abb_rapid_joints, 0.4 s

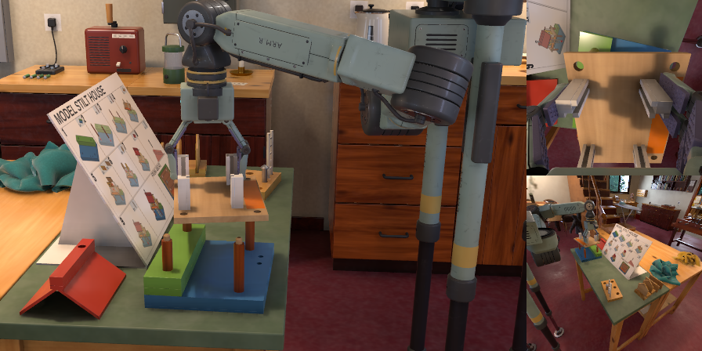R joints -93 105 71 118 68 99 54, 567 201 164, 0 0 -100, -99 -11 0, 97. Torso joints 618. Base. Camera 485 1316 510, -1 -95 -30, -100 1 1
MoveAbsJ [-92.8,104.7,71.0,117.9,67.7,98.9,54.4], vmax, fine, tool0;
g_MoveTo 97.4;
Set_torso [618.4];
Set_base [0.0,0.0,0.0];

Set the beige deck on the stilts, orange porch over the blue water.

MoveAbsJ [-93.0,102.5,72.3,118.9,70.5,98.8,65.5], vmax, fine, tool0;
g_MoveTo 86.7;
Set_base [-0.1,0.1,0.0];
